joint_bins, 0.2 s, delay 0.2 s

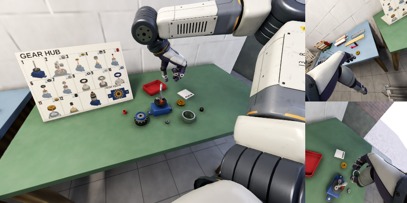R joints 146 50 -134 111 102 -115 152, 436 -368 1035, 6 -3 -100, -31 -95 1, 24, tips 15 27 124, 24 66 126, 6 66 125, -10 40 66, -22 39 60. L joints -50 83 95 110 93 -98 13, 376 500 1089, 0 0 -100, -100 0 0, 96, tips 15 12 123, 21 -106 124, 4 -106 125, -13 -107 122, -28 -104 102. Torso joints 571. Base. Head -36 41. Camera 119 -48 1292, 62 -44 -65, -58 -81 0

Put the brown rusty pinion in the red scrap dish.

120 123 123 133 132 141 142 64 128 128 128 128 128 128 128 128 128 128 128 128 128 128 128 128 129 128 128 128 128 129 255 128 128 128 128 128 128 128 128 128 128 128 128 128 128 128 128 128 128 128 128 128
